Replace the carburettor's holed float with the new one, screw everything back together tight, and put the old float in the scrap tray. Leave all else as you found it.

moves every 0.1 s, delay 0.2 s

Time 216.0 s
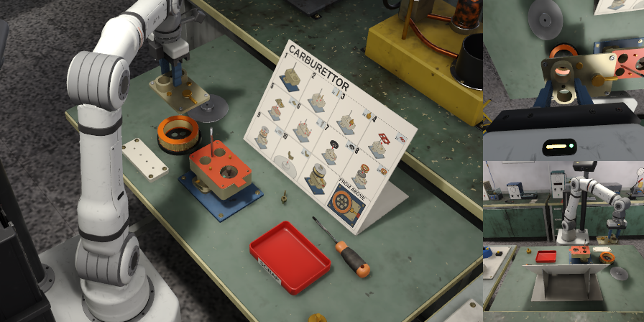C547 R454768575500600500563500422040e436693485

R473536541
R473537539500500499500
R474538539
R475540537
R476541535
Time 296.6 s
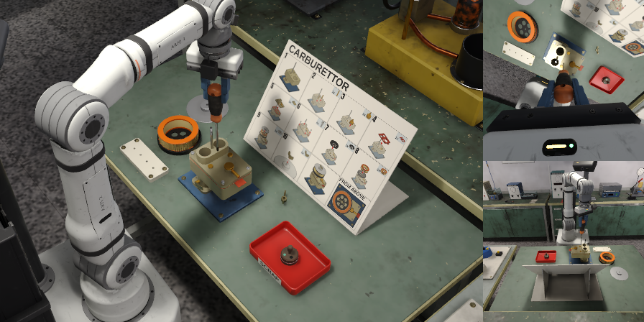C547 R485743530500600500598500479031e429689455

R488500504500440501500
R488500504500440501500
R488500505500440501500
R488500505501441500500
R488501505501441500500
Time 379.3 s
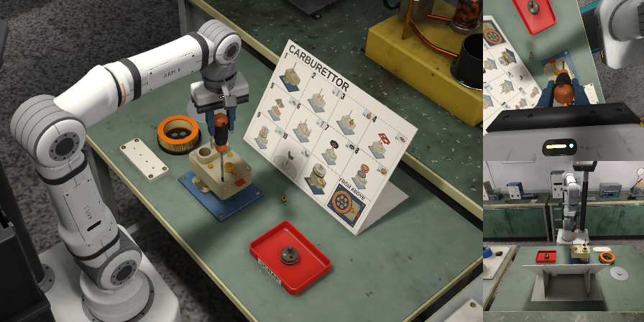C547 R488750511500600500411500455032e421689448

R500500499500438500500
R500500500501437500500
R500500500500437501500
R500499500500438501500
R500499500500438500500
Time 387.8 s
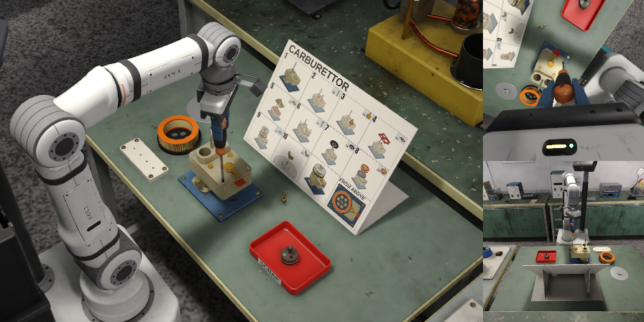C547 R488751511501600500461500408032e421689447

R500502501500563500500
R500502501500563500500
R500502501500563500500
R500502501500564500500
R500502500500560500500
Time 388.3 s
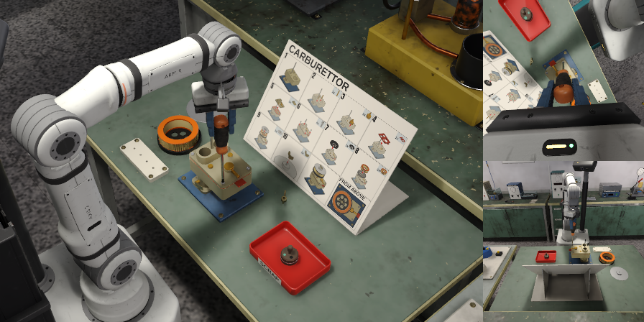C547 R489751511500600499400500491032e421689448

R500502500501540500500
hold
R500502501500504500500
hold
hold
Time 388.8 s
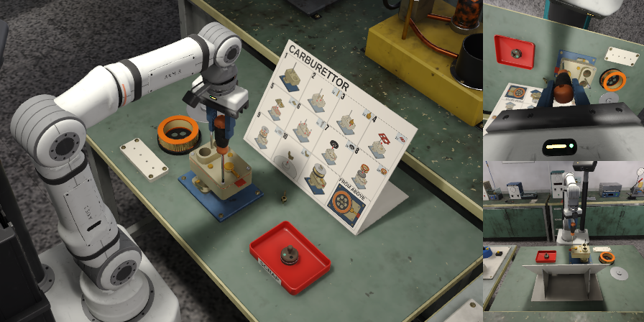C547 R489751511500600500417500555032e421689448

hold
R500499500
R500496500501496500500
R500495500501476500500
R499497500501454500500
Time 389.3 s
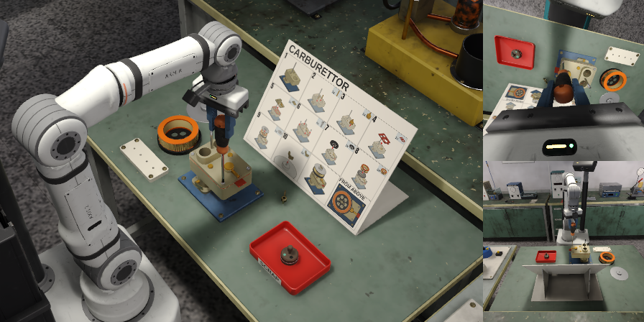C547 R489751512500600500417500555032e422689448

R499499500500441501500
R500500500500438501500
R500500500500438500500
R500500500501438500500
R499499499500438501500
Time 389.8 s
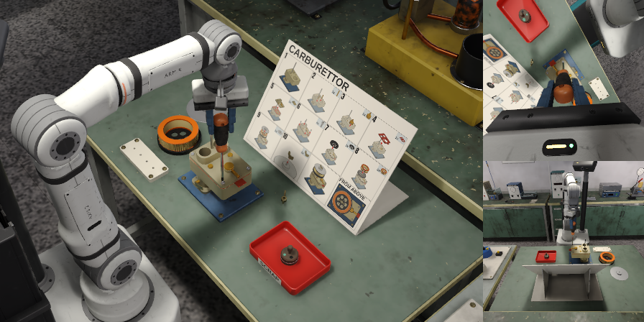C547 R489750512500600500403500475032e421689448

R500499499500438501500
R500500500500438500500
R500500500501437500500
R500500499500437500500
R501500499500438501500
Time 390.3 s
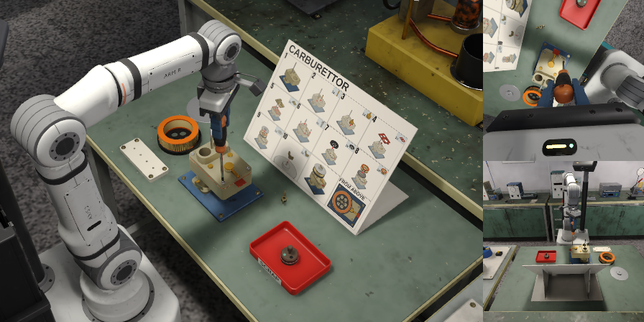C547 R488750511500600500476500403032e421689448

R500500500500438501500
R500499500500438501500
R500499500500437500500
R501500500500437500500
R501500500501438500500
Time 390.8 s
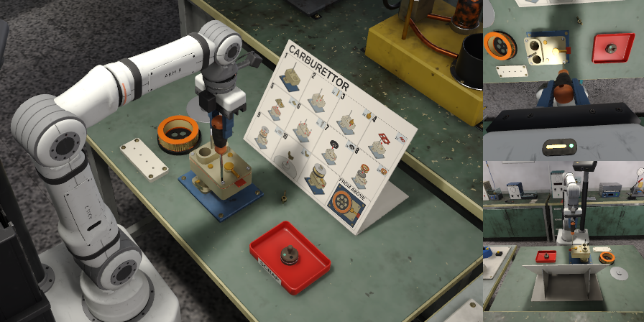C547 R488750511500600500574500433032e421689448

R500500500501438501500
R500499500500438500500
R500500500500437500500
R500500500500437500500
R500500500500442501500
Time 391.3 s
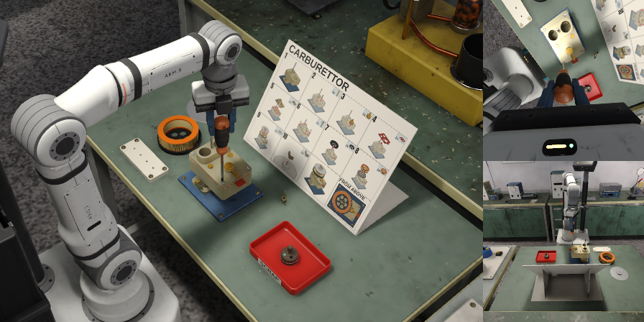C547 R489750511500600500594500534032e421689448

R500502501500462500500
R500505500500488500500
R500505499500521500500
R500503499500546500500
R500502500500559500500
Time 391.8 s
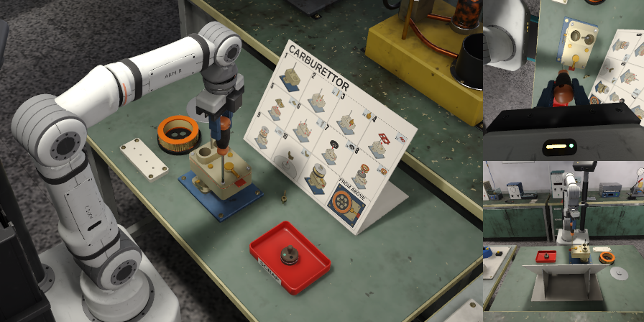C547 R489751511500600500556500583032e421689448

R500502500500563500500
R500502500500563500500
R500502500500564500500
R499502500500563500500
R499502500500563500500
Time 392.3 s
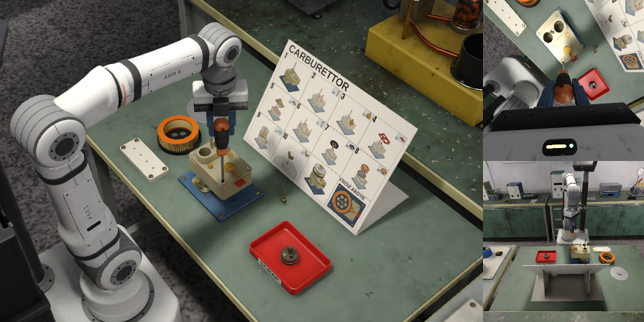C547 R489751511500600500600500497032e421689448

R499502501500563500500
R500502501500564501500
R500502501500564501500
R500502500500564500500
R499502501500563500500
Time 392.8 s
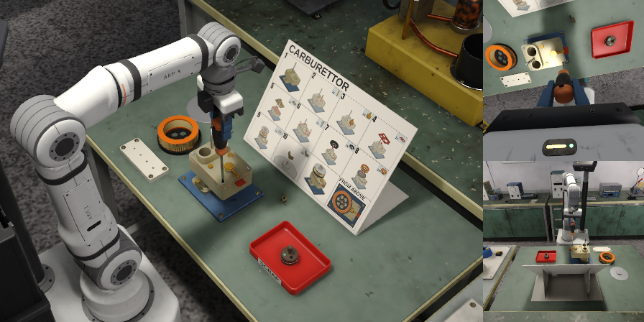C547 R489751511501600500544499410032e421689447

R499502501500563500500
R499502501500563500500
R500502501501564500500
R500502500501564500500
R500502501501564500500
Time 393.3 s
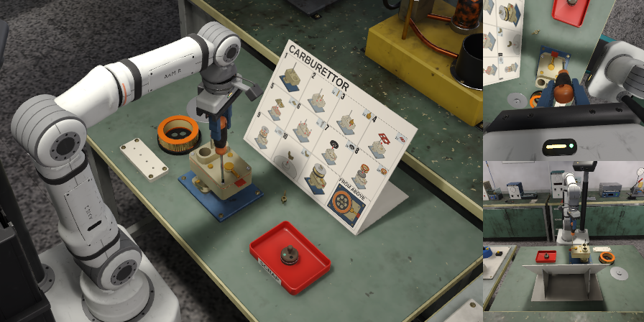C547 R488752511501600499442500419032e421689448

R500502501500563500500
R500502501500563500500
R500502501501563500500
R500502500501560500500
R500502501500540500500
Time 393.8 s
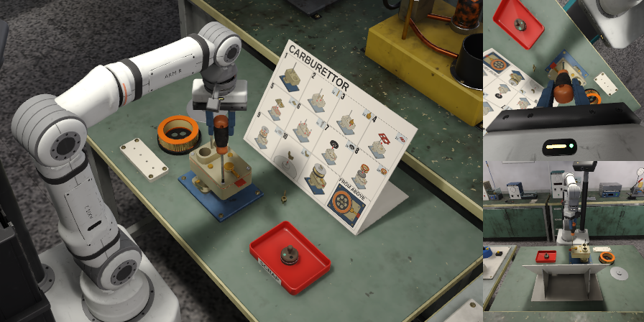C547 R489752511500600499401500513032e421689448

hold
R500502501500504500500
hold
hold
R500499500
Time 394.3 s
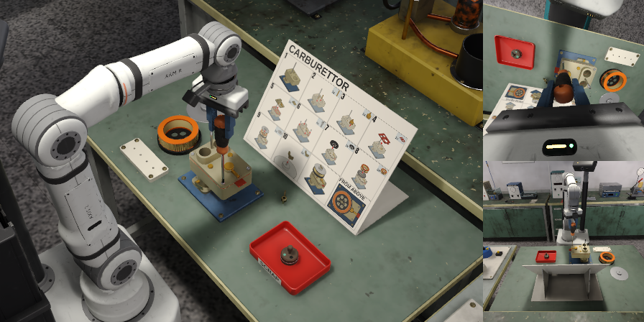C547 R489752512500600499417501555032e422689448

R500496500501496500500
R500496500501476500500
R500497500501454500500
R500499500500441501500
R500499500500438501500
